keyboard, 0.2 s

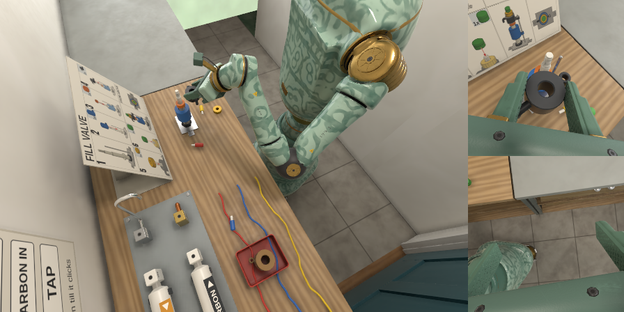R -28 431 981, -39 90 -19, -50 -4 86, 110. L -130 511 504, -73 62 30, 38 1 92, 43. Base. Camera 725, 0 88 47, 100 -1 0

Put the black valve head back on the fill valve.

L> a32 r11 w14 x10
